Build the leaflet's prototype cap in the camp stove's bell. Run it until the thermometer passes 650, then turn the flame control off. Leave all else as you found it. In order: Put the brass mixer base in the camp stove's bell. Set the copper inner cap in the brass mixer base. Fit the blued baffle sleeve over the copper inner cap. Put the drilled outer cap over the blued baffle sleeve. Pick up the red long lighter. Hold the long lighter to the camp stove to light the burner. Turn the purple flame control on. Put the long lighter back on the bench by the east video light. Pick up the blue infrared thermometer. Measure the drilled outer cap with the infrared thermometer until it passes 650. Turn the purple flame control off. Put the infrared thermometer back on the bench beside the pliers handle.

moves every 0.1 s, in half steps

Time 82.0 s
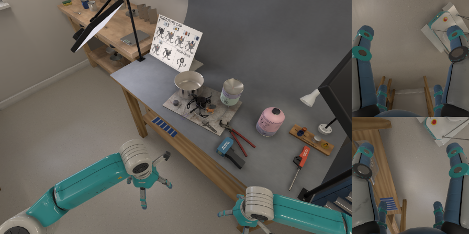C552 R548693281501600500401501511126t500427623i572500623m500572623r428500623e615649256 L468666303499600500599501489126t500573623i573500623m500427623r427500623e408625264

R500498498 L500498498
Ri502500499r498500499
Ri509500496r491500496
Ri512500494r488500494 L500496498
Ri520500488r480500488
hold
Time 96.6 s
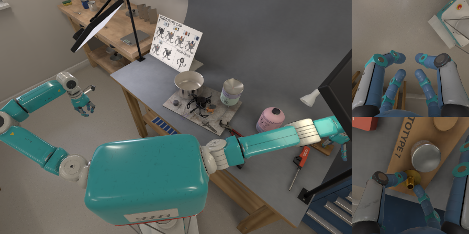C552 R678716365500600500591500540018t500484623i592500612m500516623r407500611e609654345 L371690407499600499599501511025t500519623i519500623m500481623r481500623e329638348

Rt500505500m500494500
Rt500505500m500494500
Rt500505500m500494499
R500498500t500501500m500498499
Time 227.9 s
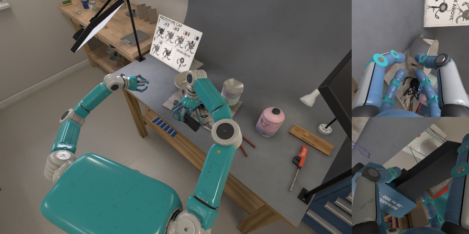C552 R503687391480595474443468424041t500472623i589500615m500527623r416500618e536641336 L443692460564555554484441579026t500519623i520500623m500480623r480500623e353692396

hold
hold
hold
hold
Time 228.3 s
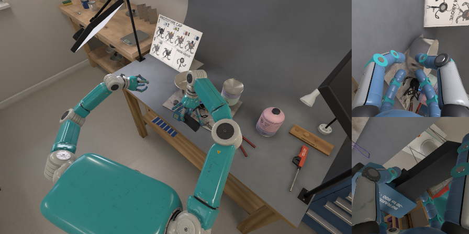C552 R503687391480595474443468424041t500472623i589500615m500527623r416500618e536641336 L443692460564555554484441579026t500519623i520500623m500480623r480500623e353692396

hold
hold
Rt500518492
hold
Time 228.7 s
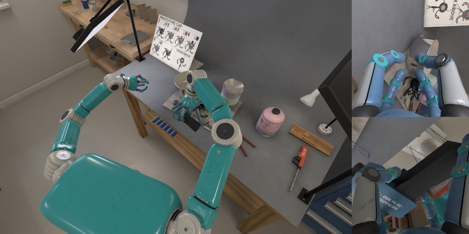C552 R503687391480595474443468424041t500472623i589500615m500527623r416500618e536641336 L443692460564555554484441579026t500519623i520500623m500480623r480500623e353692396

hold
hold
hold
hold
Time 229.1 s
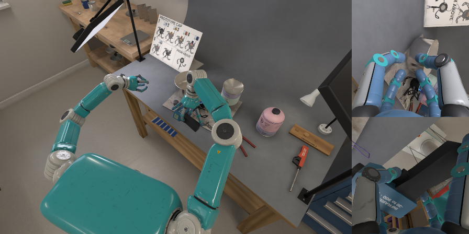C552 R503687391480595474443468424041t500473622i589500615m500527623r416500618e536641336 L443692460564554554484441579026t500519623i520500623m500480623r480500623e353692396

hold
hold
hold
hold
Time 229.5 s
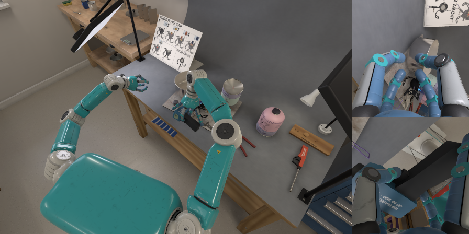C552 R503687391480595474443468424041t500473622i589500615m500527623r416500618e536641336 L443692460564554554484441579026t500519623i520500623m500480623r480500623e353692396

hold
hold
hold
hold
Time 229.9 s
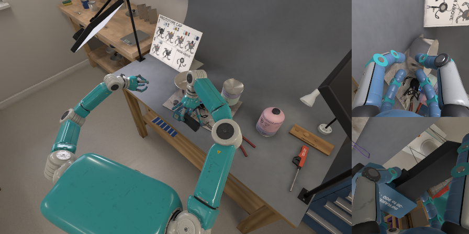C552 R503687391480595474443468424041t500473622i589500615m500527623r416500618e536641336 L443692460564555554484441579026t500519623i520500623m500480623r480500623e353692396

hold
hold
hold
hold
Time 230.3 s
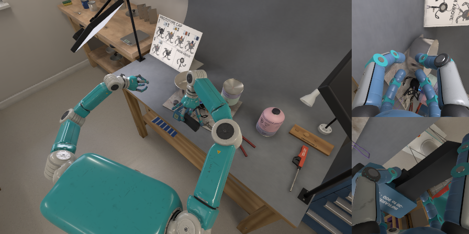C552 R503687391480595474443468424041t500473622i589500615m500527623r416500618e536641336 L443692460564555554484441579026t500519623i520500623m500480623r480500623e353692396

hold
hold
hold
hold
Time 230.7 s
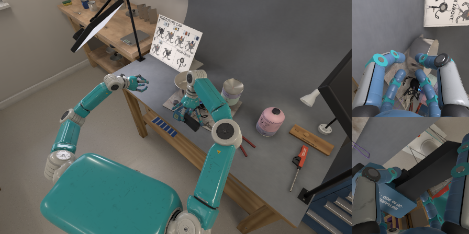C552 R503687391480595474443468424041t500473622i589500615m500527623r416500618e536641336 L443692460564555554484441579026t500519623i520500623m500480623r480500623e353692396

hold
hold
hold
hold
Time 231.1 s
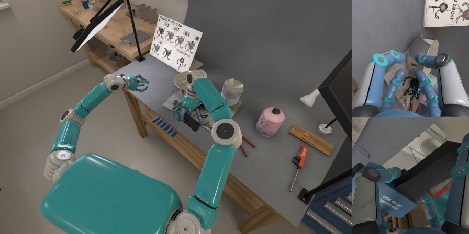C552 R503687391480595474443468424041t500473622i589500615m500527623r416500618e536641336 L443692460564555554484441579026t500519623i520500623m500480623r480500623e353692396

hold
hold
hold
hold
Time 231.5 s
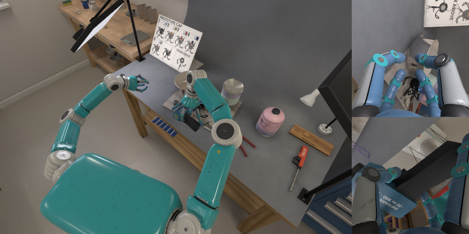C552 R503687391480595474443468424041t500473622i589500615m500527623r416500618e536641336 L443692460564555554484441579026t500519623i520500623m500480623r480500623e353692396

hold
hold
hold
hold
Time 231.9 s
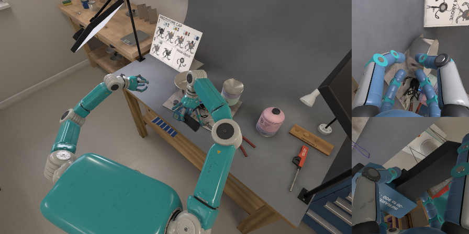C552 R503687391480595474443468424041t500473622i589500615m500527623r416500618e536641336 L443692460564555554484441579026t500519623i520500623m500480623r480500623e353692396

hold
hold
hold
hold
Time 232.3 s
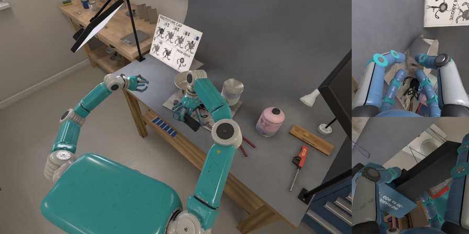C552 R503687391480595474443468424041t500473622i589500615m500527623r416500618e536641336 L443692460564555554484441579026t500519623i520500623m500480623r480500623e353692396

hold
hold
hold
hold
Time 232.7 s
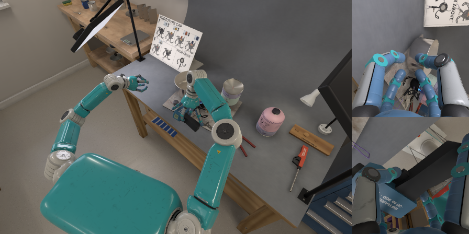C552 R503687391480595474443468424041t500473622i589500615m500527623r416500618e536641336 L443692460564555554484441579026t500519623i520500623m500480623r480500623e353692396

hold
hold
hold
hold
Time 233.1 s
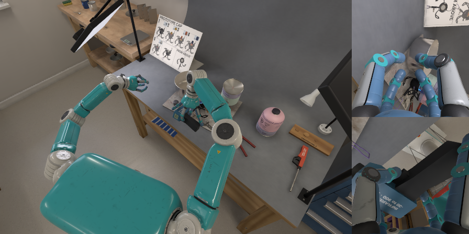C552 R503687391480595474443468424041t500473622i589500615m500527623r416500618e536641336 L443692460564555554484441579026t500519623i520500623m500480623r480500623e353692396

hold
hold
hold
hold
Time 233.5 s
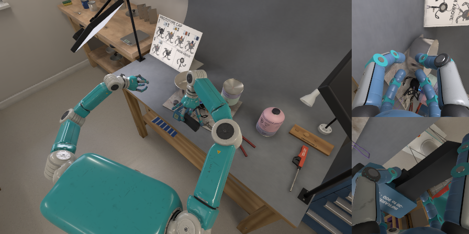C552 R503687391480595474443468424041t500473622i589500615m500527623r416500618e536641336 L443692460564554554484441579026t500519623i520500623m500480623r480500623e353692396

hold
hold
hold
hold
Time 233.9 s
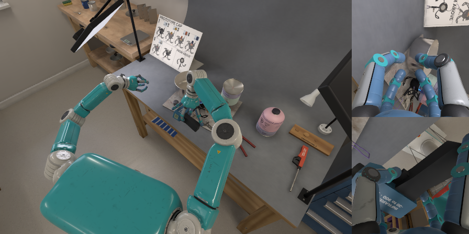C552 R503687391480595474443468424041t500473622i589500615m500527623r416500618e536641336 L443692460564555554484441579026t500519623i520500623m500480623r480500623e353692396

hold
hold
hold
hold
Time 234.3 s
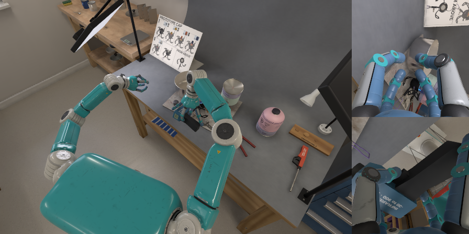C552 R503687391480595474443468424041t500473622i589500615m500527623r416500618e536641336 L443692460564555554484441579026t500519623i520500623m500480623r480500623e353692396

hold
hold
hold
hold
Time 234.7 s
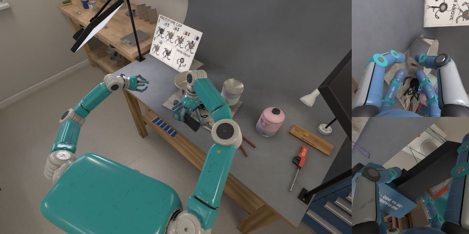C552 R503687391480595474443468424041t500473622i589500615m500527623r416500618e536641336 L443692460564555554484441579026t500519623i520500623m500480623r480500623e353692396

hold
hold
hold
hold
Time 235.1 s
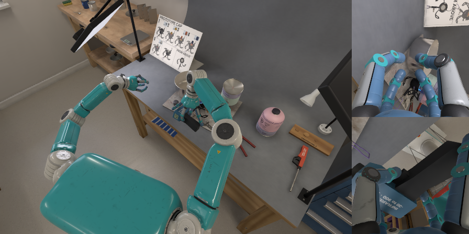C552 R503687391480595474443468424041t500473622i589500615m500527623r416500618e536641336 L443692460564555554484441579026t500519623i520500623m500480623r480500623e353692396

hold
hold
hold
hold
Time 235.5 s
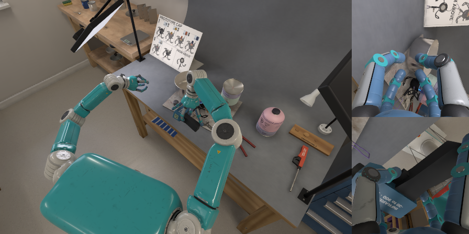C552 R503687391480595474443468424041t500473622i589500615m500527623r416500618e536641336 L443692460564555554484441579026t500519623i520500623m500480623r480500623e353692396

hold
hold
hold
hold
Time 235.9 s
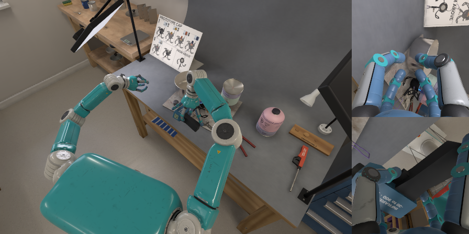C552 R503687391480595474443468424041t500473622i589500615m500527623r416500618e536641336 L443692460564555554484441579026t500519623i520500623m500480623r480500623e353692396

hold
hold
hold
hold
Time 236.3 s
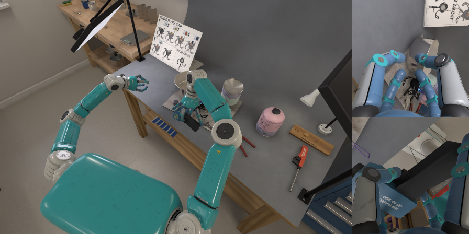C552 R503687391480595474443468424041t500473622i589500615m500527623r416500618e536641336 L443692460564555554484441579026t500519623i520500623m500480623r480500623e353692396

hold
hold
hold
hold
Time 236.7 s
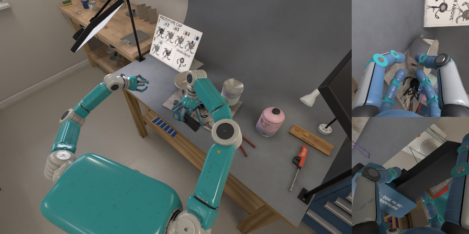C552 R503687391480595474443468424041t500473622i589500615m500527623r416500618e536641336 L443692460564555554484441579026t500519623i520500623m500480623r480500623e353692396

hold
hold
hold
hold
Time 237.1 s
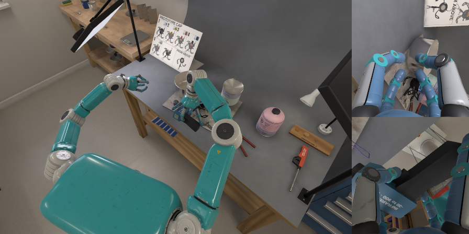C552 R503687391480595474443468424041t500473622i589500615m500527623r416500618e536641336 L443692460564555554484441579026t500519623i520500623m500480623r480500623e353692396

hold
hold
hold
hold
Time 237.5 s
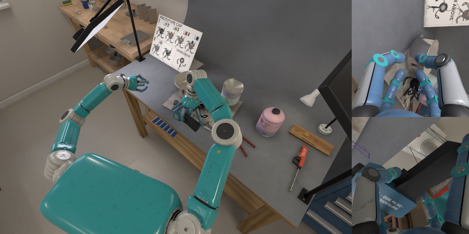C552 R503687391480595474443468424041t500473622i589500615m500527623r416500618e536641336 L443692460564555554484441579026t500519623i520500623m500480623r480500623e353692396

hold
hold
hold
hold
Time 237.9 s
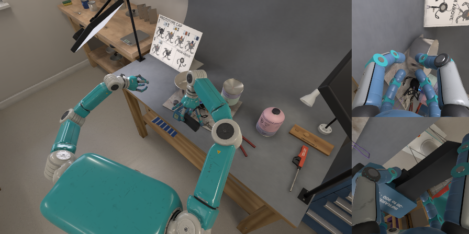C552 R503687391480595474443468424041t500473622i589500615m500527623r416500618e536641336 L443692460564555554484441579026t500519623i520500623m500480623r480500623e353692396

hold
hold
hold
hold
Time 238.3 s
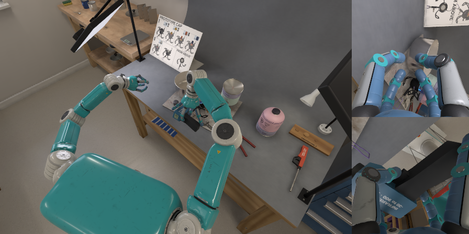C552 R503687391480595474443468424041t500473622i589500615m500527623r416500618e536641336 L443692460564555554484441579026t500519623i520500623m500480623r480500623e353692396

hold
hold
hold
hold
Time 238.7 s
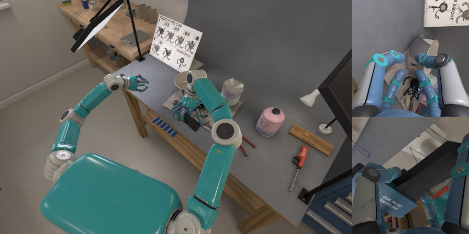C552 R503687391480595474443468424041t500473622i589500615m500527623r416500618e536641336 L443692460564555554484441579026t500519623i520500623m500480623r480500623e353692396

hold
hold
hold
hold
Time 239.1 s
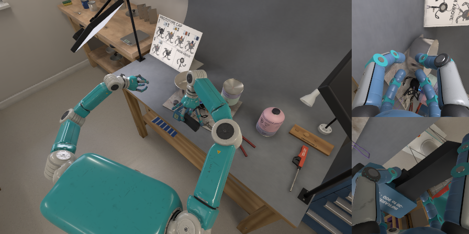C552 R503687391480595474443468424041t500473622i589500615m500527623r416500618e536641336 L443692460564555554484441579026t500519623i520500623m500480623r480500623e353692396

hold
hold
hold
hold
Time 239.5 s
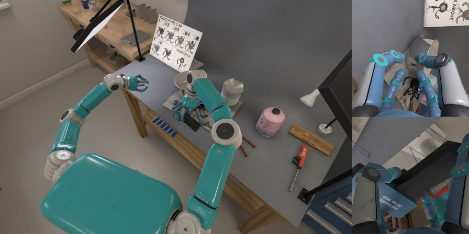C552 R503687391480595474443468424041t500473622i589500615m500527623r416500618e536641336 L443692460564555554484441579026t500519623i520500623m500480623r480500623e353692396

hold
hold
hold
hold
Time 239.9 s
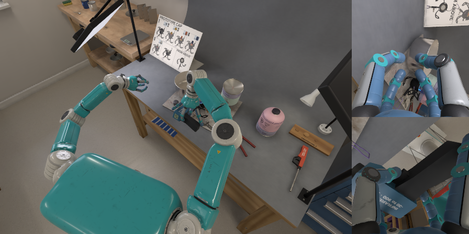C552 R503687391480595474443468424041t500473622i589500615m500527623r416500618e536641336 L443692460564555554484441579026t500519623i520500623m500480623r480500623e353692396

hold
hold
hold
hold
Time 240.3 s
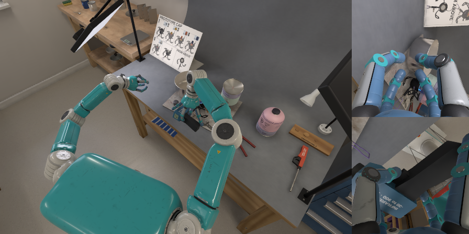C552 R503687391480595474443468424041t500473622i589500615m500527623r416500618e536641336 L443692460564555554484441579026t500519623i520500623m500480623r480500623e353692396

hold
hold
hold
hold
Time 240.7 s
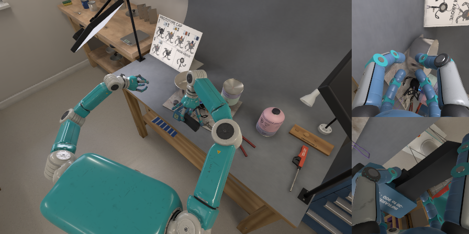C552 R503687391480595474443468424041t500473622i589500615m500527623r416500618e536641336 L443692460564555554484441579026t500519623i520500623m500480623r480500623e353692396

hold
hold
hold
hold
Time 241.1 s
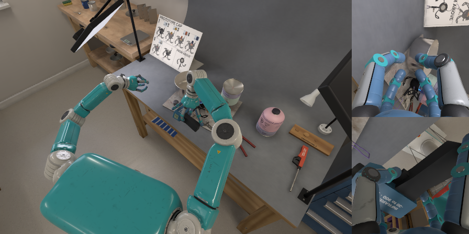C552 R503687391480595474443468424041t500473622i589500615m500527623r416500618e536641336 L443692460564555554484441579026t500519623i520500623m500480623r480500623e353692396

hold
hold
hold
hold
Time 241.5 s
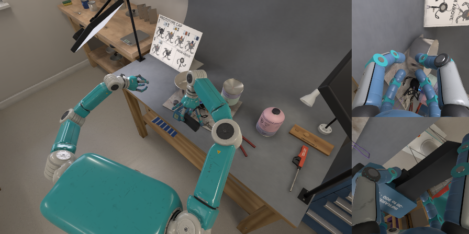C552 R503687391480595474443468424041t500473622i589500615m500527623r416500618e536641336 L443692460564555554484441579026t500519623i520500623m500480623r480500623e353692396

hold
hold
hold
hold
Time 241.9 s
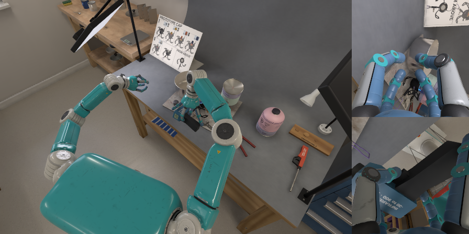C552 R503687391480595474443468424041t500473622i589500615m500527623r416500618e536641336 L443692460564555554484441579026t500519623i520500623m500480623r480500623e353692396

hold
hold
hold
hold
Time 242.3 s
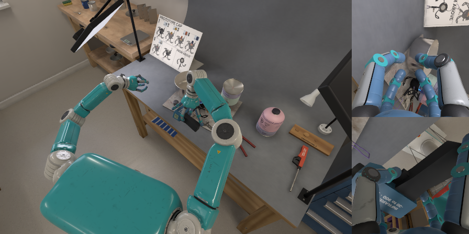C552 R503687391480595474443468424041t500473622i589500615m500527623r416500618e536641336 L443692460564555554484441579026t500519623i520500623m500480623r480500623e353692396

hold
hold
hold
hold
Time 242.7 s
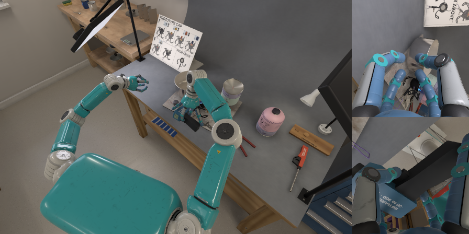C552 R503687391480595474443468424041t500473622i589500615m500527623r416500618e536641336 L443692460564555554484441579026t500519623i520500623m500480623r480500623e353692396

hold
hold
hold
hold
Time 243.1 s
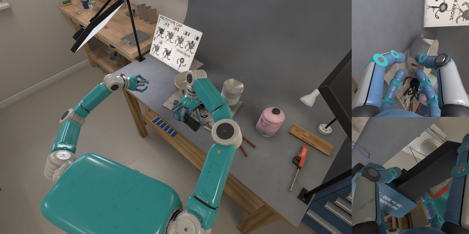C552 R503687391480595474443468424041t500473622i589500615m500527623r416500618e536641336 L443692460564555554484441579026t500519623i520500623m500480623r480500623e353692396

hold
hold
hold
hold
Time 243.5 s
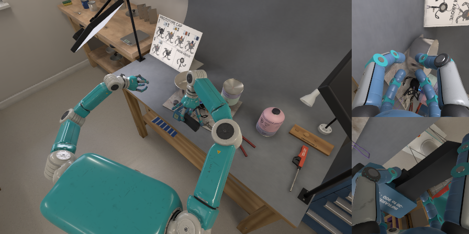C552 R503687391480595474443468424041t500473622i589500615m500527623r416500618e536641336 L443692460564555554484441579026t500519623i520500623m500480623r480500623e353692396

hold
hold
hold
hold
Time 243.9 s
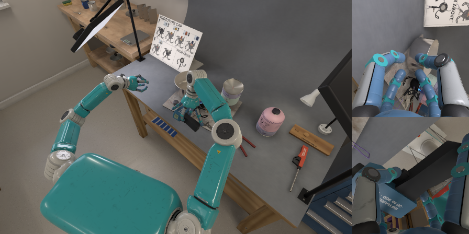C552 R503687391480595474443468424041t500473622i589500615m500527623r416500618e536641336 L443692460564555554484441579026t500519623i520500623m500480623r480500623e353692396

hold
hold
hold
hold
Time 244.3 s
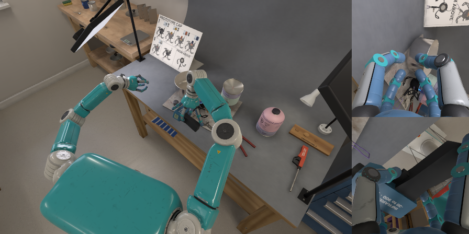C552 R503687391480595474443468424041t500473622i589500615m500527623r416500618e536641336 L443692460564555554484441579026t500519623i520500623m500480623r480500623e353692396

hold
hold
hold
hold
